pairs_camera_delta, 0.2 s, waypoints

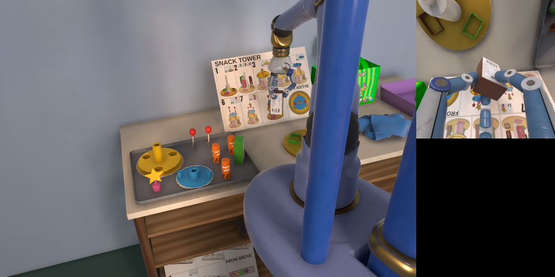R 268 -170 1273, 7 85 52, -94 -12 32, 30, tips 0 -21 146, 22 13 146, -20 12 146. Base. Camera 711, -7 -85 -52

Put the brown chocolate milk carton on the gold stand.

position x=+60 y=-2 z=-15 rotation rx=+1.2 ry=+10.8 rz=+6.1 grip=-15 thumb thumb_x=+0 thumb_y=+9 thumb_z=-3 index index_x=-14 index_y=-7 index_z=-6 middle middle_x=+14 middle_y=-8 middle_z=-7 | base forward=+0 left=+0 turn_left=+0.0
